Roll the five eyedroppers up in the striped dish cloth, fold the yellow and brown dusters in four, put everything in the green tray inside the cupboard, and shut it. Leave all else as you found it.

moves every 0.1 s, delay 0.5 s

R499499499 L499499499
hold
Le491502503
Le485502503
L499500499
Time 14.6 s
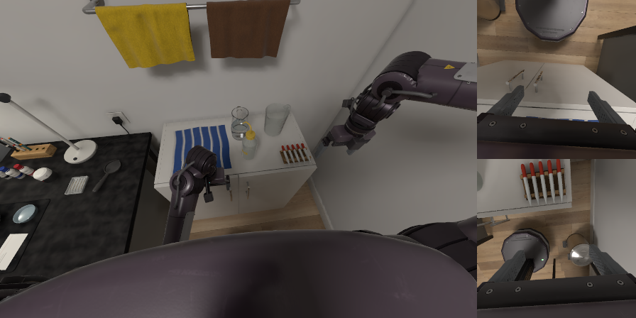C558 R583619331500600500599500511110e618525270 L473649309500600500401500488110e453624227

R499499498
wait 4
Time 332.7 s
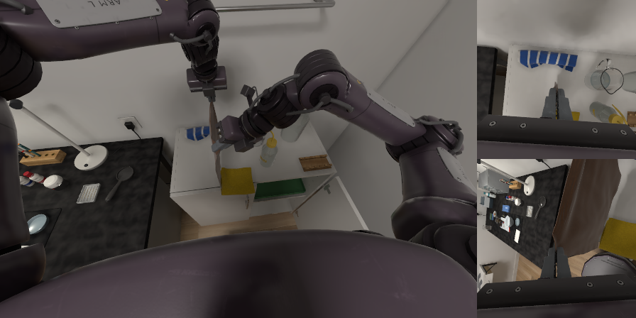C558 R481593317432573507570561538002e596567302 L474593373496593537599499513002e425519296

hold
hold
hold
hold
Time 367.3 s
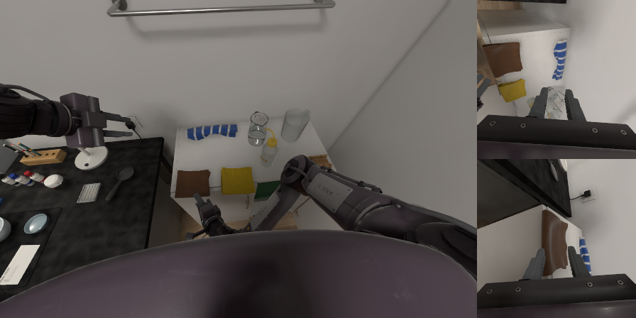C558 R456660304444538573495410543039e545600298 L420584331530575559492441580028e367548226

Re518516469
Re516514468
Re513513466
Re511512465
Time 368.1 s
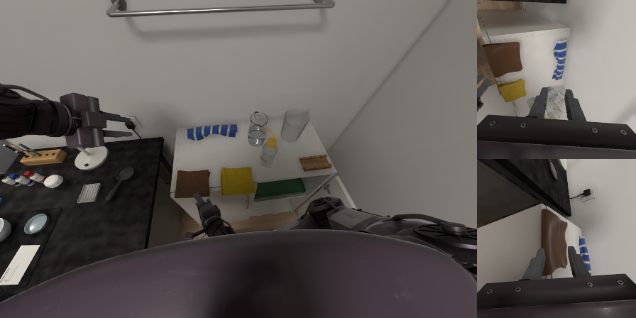C558 R455660304444538573495410543039e565617274 L420585331530576558492441580028e367548226

R499512493514501501500 L499469498508501500500
R499514493516501502500 L498460498510501500500
R499513496516501502500 L498457498511500500500
R499512498515502501500 L499456499512500501500
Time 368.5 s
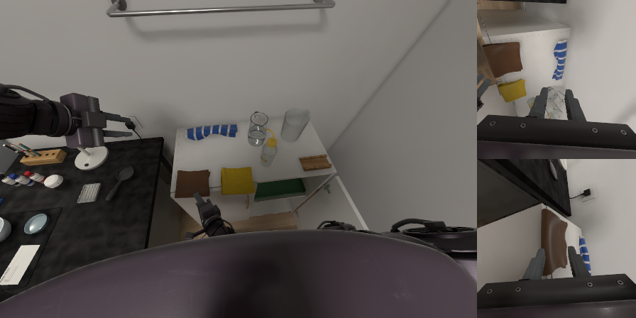C558 R455660304444538573495410543039e569622258 L420585331530576558491441580028e367548226

R500511499513502501500 L499457499511500501500
R500509500510501501500 L500461499509500501500e499502498
R501508500508501501500 L500468500508500501500e500502500
R501506499506501501500 L501476500506500501500e500501501
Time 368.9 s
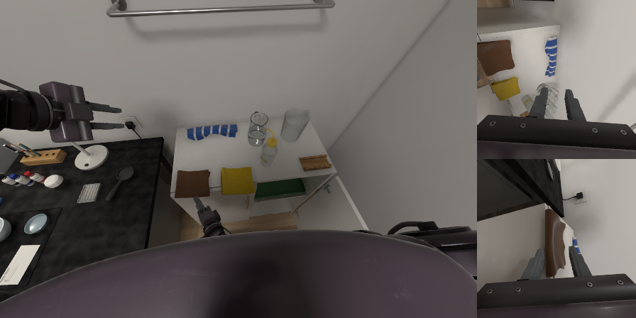C558 R455664302444524579497404527042e564624249 L419574331530569565492433574028e368547221

R500504499505501500500 L501483499504500501500e499500499
L501490499503500500500e500501499
Le500502499
hold
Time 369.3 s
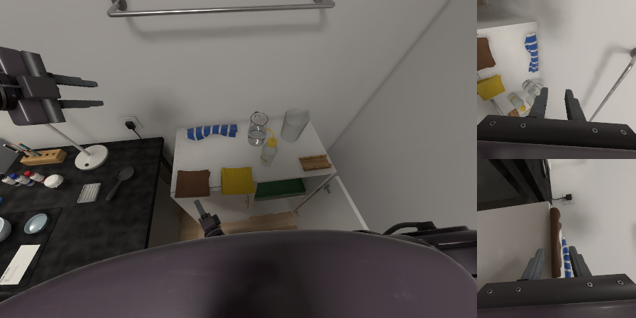C558 R454669302446506584499400507042e554625246 L418555331529558576493422562028e368546218

L502500499
hold
hold
R497499506
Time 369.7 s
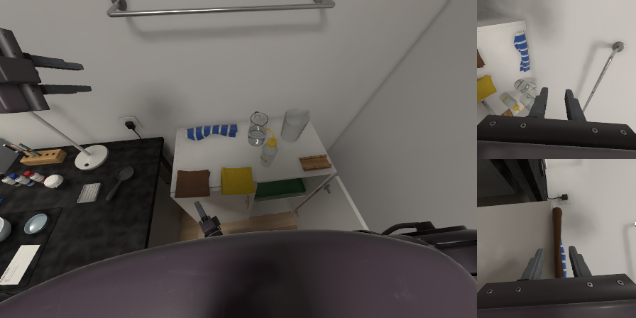C558 R454672302447500585500400500042e549625244 L418548331529553580493418557028e368547218

R492499513500500501497
R491499515
R493500513
R494499511
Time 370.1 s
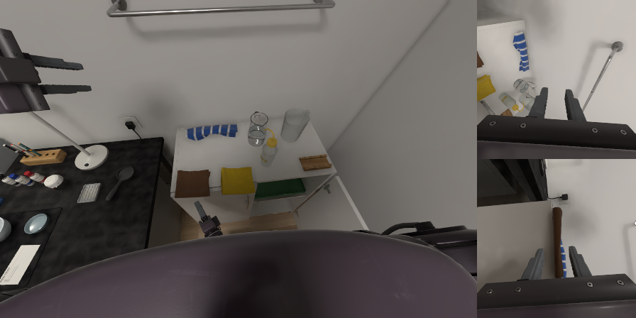C558 R454672302447500585500400500042e549625244 L418548331529553580493418557028e368547218

R495499509500500500495
R495499508
R496499507
R499499504
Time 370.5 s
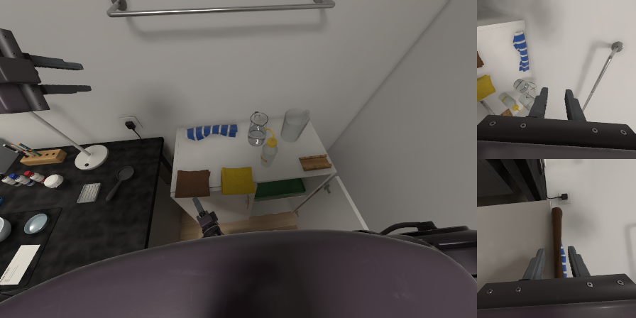C558 R451672307447500585500400500039e546624246 L417548331529553580493418557028e369547218

hold
R501499500
R501499500500500500493
hold
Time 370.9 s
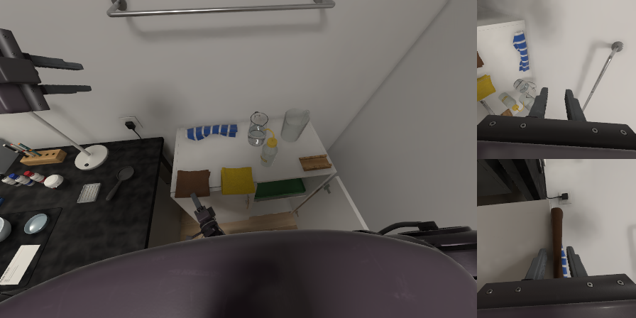C558 R448672312447500585500400500034e542624248 L418548331529553580493418557028e368547218

hold
R501499499500500500493
R501499499500500500493
hold
R501499499501500500493
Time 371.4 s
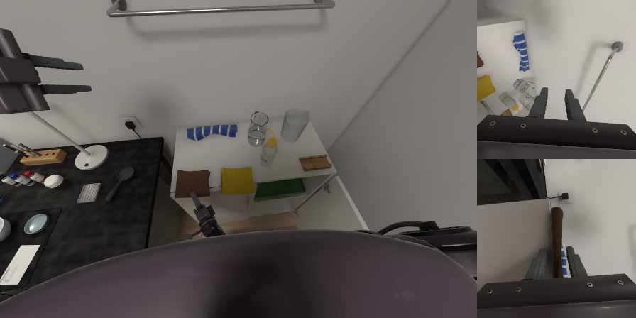C558 R448672313447500585500400500034e542624248 L418548331529553580493418557028e368547218

hold
R501499499500500500495
hold
R501500499500500500497
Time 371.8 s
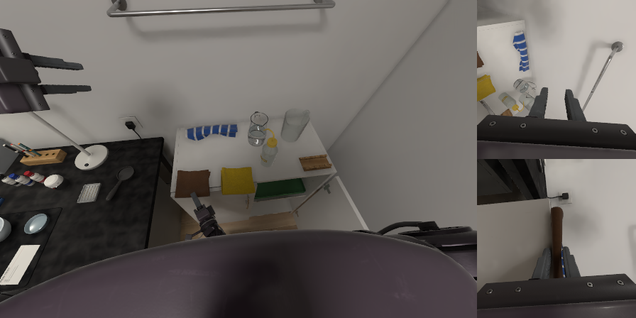C558 R448672313447500585500400500020e542624248 L418548331529553580493418557028e368547218

hold
hold
hold
hold
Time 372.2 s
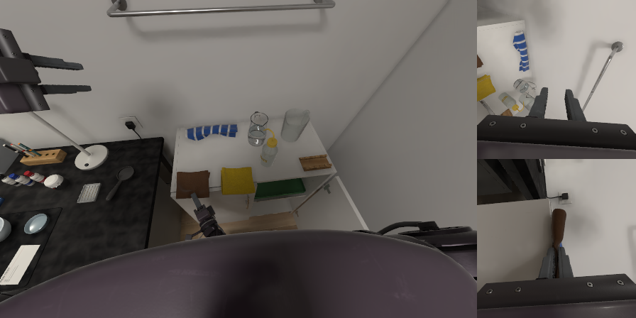C558 R448672313447500585500400500006e542624248 L418548331529553580493418557028e369547218

hold
R501491499497500500500
R501483498494500500500
R502481497493500499500
R502481497493500499500
R502480498492500500500
R501479499491500500500
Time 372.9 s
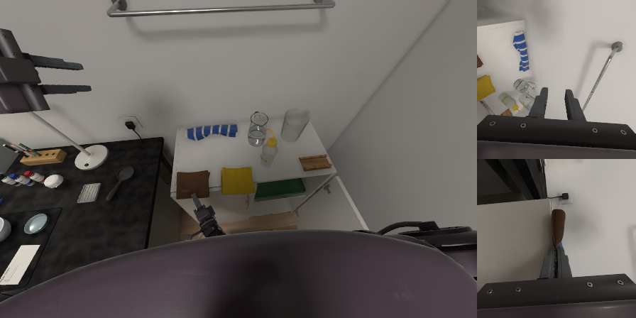C558 R448672313447500585500400500003e542624248 L418548331529553580493418557028e368547218

R502479500490500499500e514499509
R502479500490500499500
R502479500490500499500
R502479499490500499500
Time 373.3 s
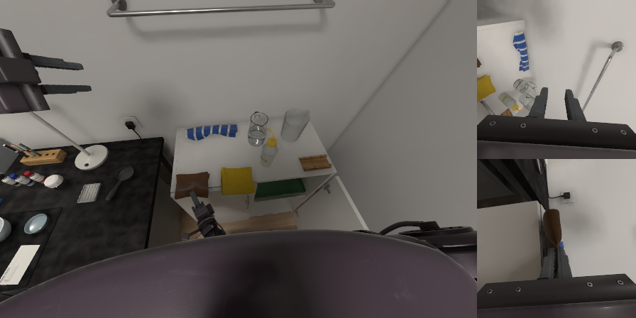C558 R448664312447509584499401510003e551624251 L418548331529553580493418557028e368547217

R503480499490500499500
R503480499490500499500
R502480499490500499500
R502481499490500499500
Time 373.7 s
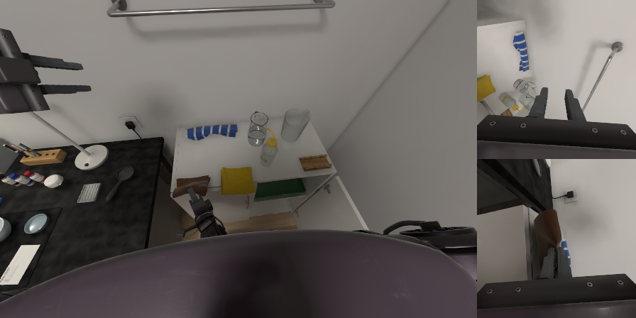C558 R449655312447522582497403525003e558624254 L417548331529553580493418557028e368547217

R503482499490500499500
R503483499491500499500
R502486498493500500500
R502490499495500500500
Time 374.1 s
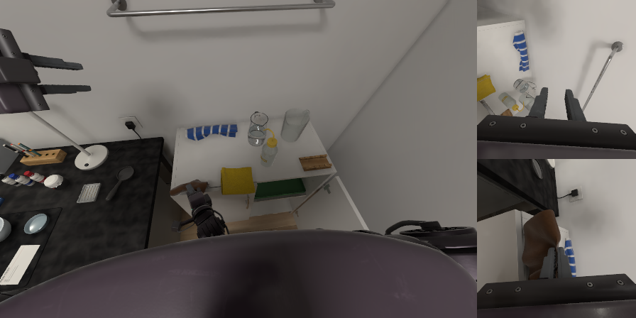C558 R449646312447536577496408540003e561624254 L417548331529553580493418557028e368547217

R501495499
R501497499499500500500
R501499499
hold
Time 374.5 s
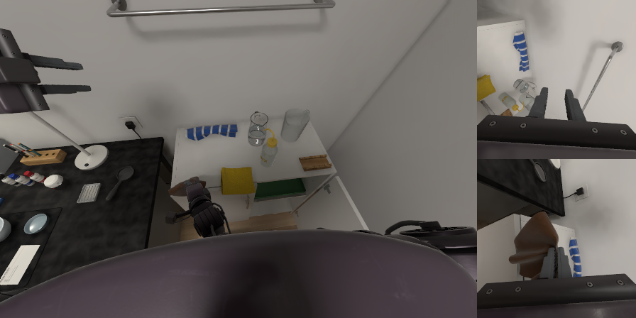C558 R450639312448548571494415553003e560624254 L417548331529553580493418557028e368547217

hold
hold
hold
hold
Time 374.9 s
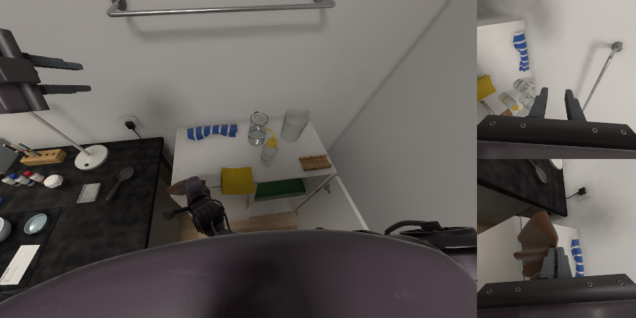C558 R450636312448552568494418557003e560624254 L417548331529553580493418557028e368547217

hold
hold
hold
hold
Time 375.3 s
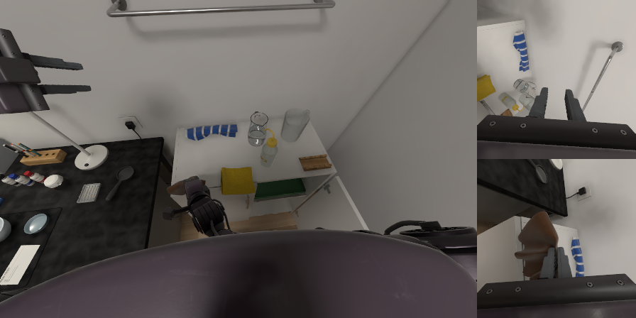C558 R450636312448552568494418557003e559624254 L418548331529553580493418557028e368547217

hold
hold
hold
hold
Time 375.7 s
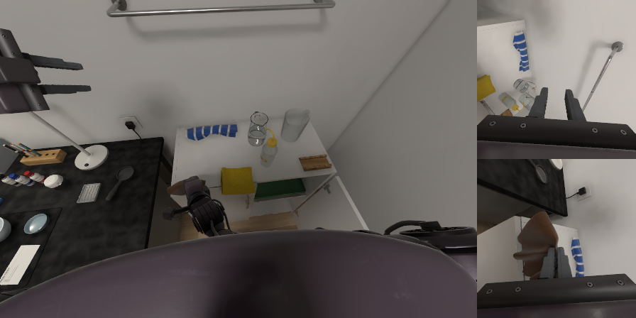C558 R450636312448552568494418557003e559624254 L418548331529553580493418557028e368547217

B497502500
B489510500
B478521500
B468530500
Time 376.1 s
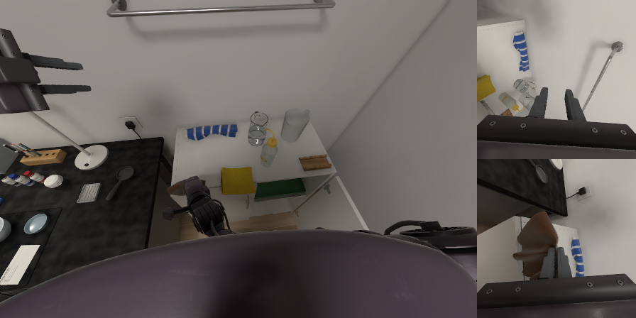C558 R450636312448552568494418557003e560624254 L418548331529553580493418557028e368547217

B464534500
B464533500
B470527500
B481518500
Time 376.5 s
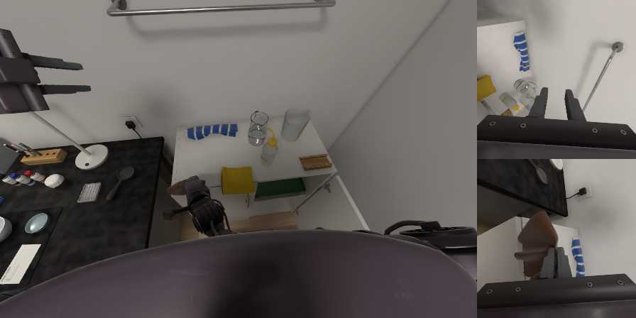C558 R450636311448552568494418557003e558624253 L417548330529553580494418557028e367547215

hold
hold
hold
hold
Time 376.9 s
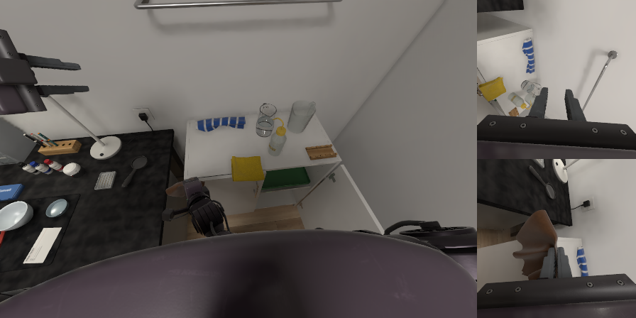C557 R450636311448551568493418557003e560624255 L417547330529552580493418556028e369547218

L496498494500500500500
L497498493
hold
hold
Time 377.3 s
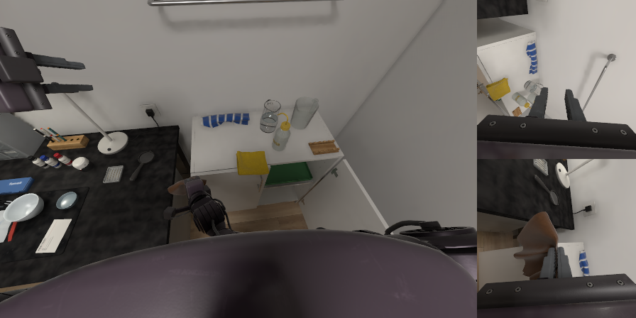C557 R451636312448551568494418557003e561624255 L419548331529553580493418557028e369547220

hold
hold
hold
hold
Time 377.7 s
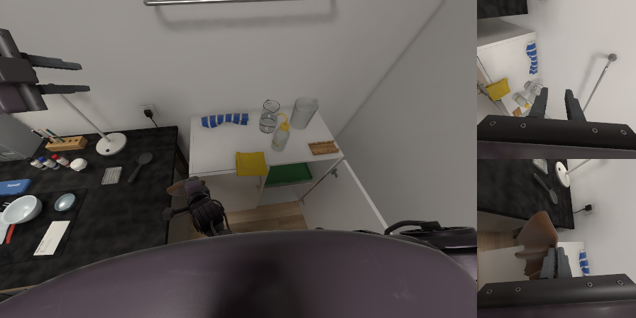C558 R450636311448552568494418557003e559624255 L417547330529553580494418557028e369547217

hold
hold
hold
hold
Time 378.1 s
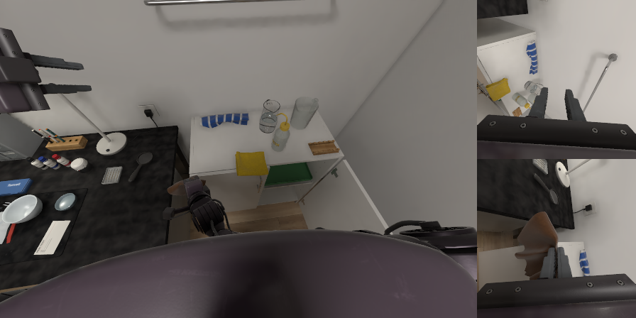C558 R450636312448552568494418557003e559624254 L418548331529553580494418557028e368547218

hold
hold
hold
R502499499
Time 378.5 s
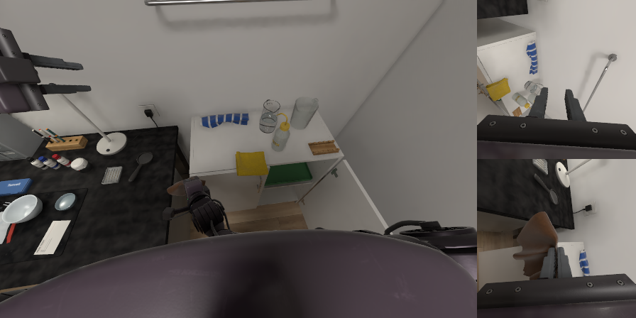C558 R450636312448552568494418557003e560624254 L418548331529553580494418557028e368547218

R511495502
R521491505501500500500
R531487508
R537485509501500500500
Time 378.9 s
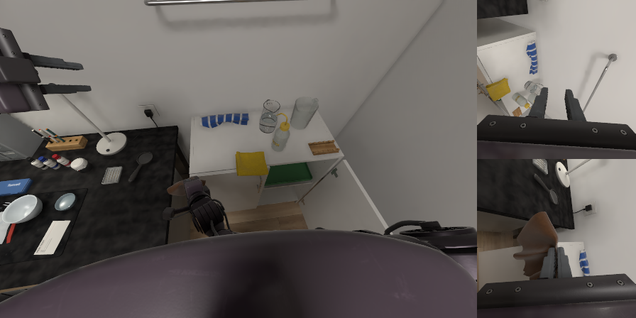C558 R450636312448552568494418557003e560624254 L418548331529553580494418557028e368547218

R540485509501500500500
R541486509502500501500
R542488510
R543490509502500500500
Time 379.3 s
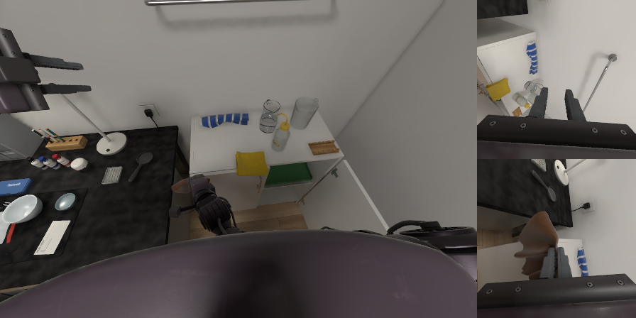C558 R456634313448551569494418556003e564623255 L418548331529553580494418557028e369547218

R544492508
R544493508501500500500
R544494508501500501500
R543495508502500501500
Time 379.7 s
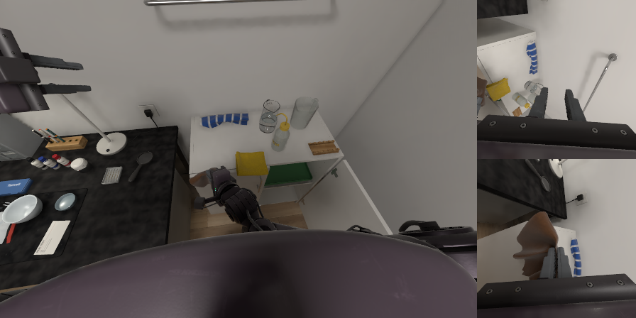C558 R474627318448549570494417555003e581619255 L418548331529553580494418557028e368547218

R543496507
R544495507501500500500
R544496507501500500500
R544496507
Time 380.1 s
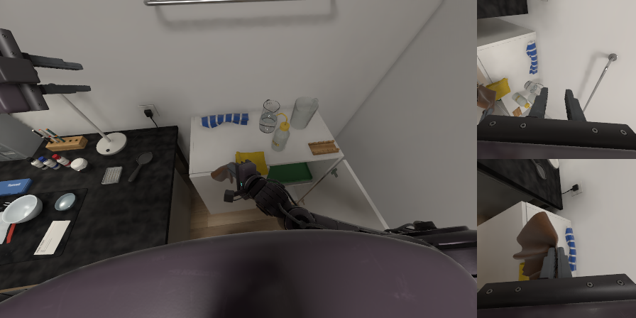C558 R493624322448548571494415553003e602606253 L417548331529553580494418557028e368547218

R544497507502501500500
R544497507
R544498507501500500500
R544498507501500500500
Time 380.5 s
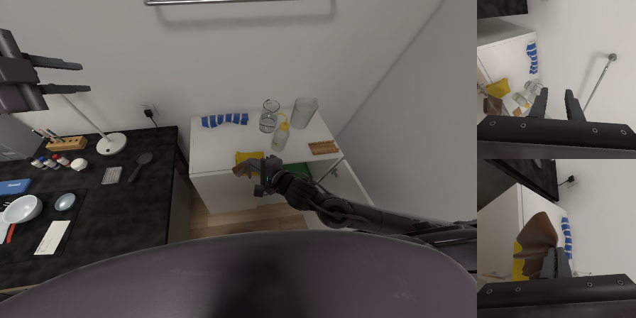C558 R511622325447546571494414551003e620583253 L417548331529553580494418557028e368547217

R545498508502500500500e495457500
R544498507
R543498507
R541498506501501500500
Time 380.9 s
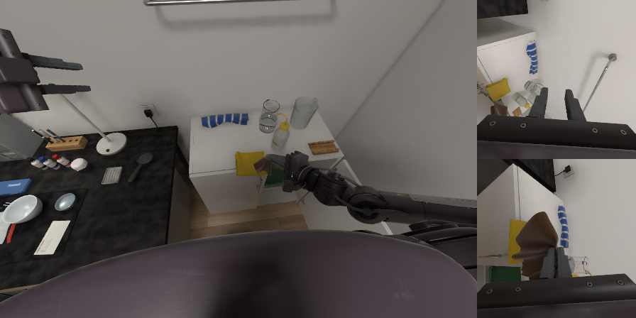C558 R531621329448545572495413550003e628554254 L417548331529553580494418557028e368547217

R535498505
R529499504501500500500
R522500503501500500500
R515499502
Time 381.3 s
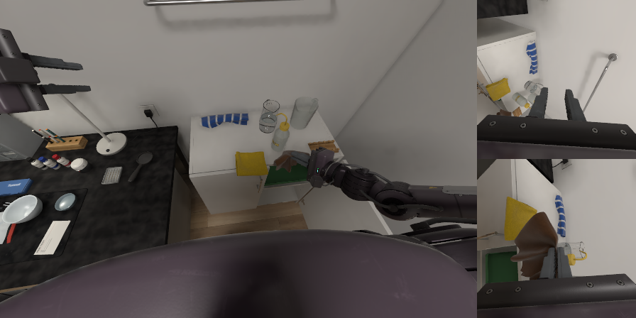C558 R550620332447544573495413548003e626533255 L417548331529553580494418557028e368547217

R508499500
hold
hold
hold
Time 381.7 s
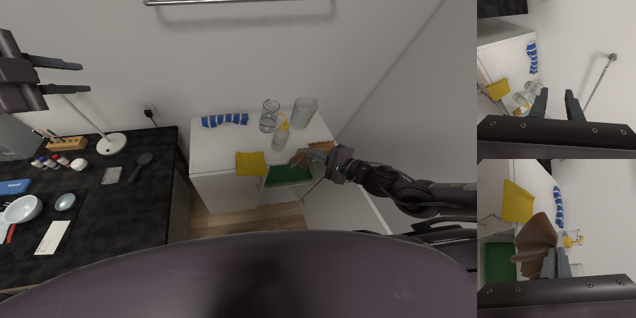C558 R565620335448543574495412547003e623525254 L417548331529553580494418557028e368547217

hold
hold
R498500499
hold
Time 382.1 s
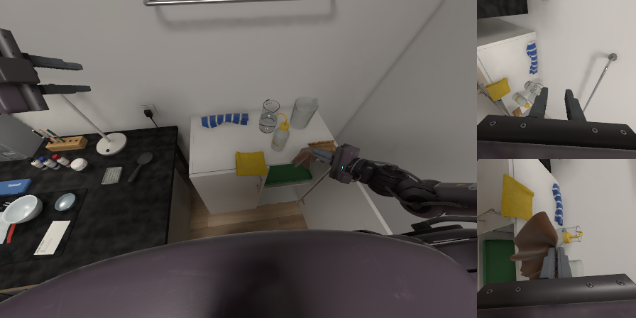C558 R568620335448542574495412547003e623524254 L417548331529553580494418557028e368547217

hold
hold
hold
hold
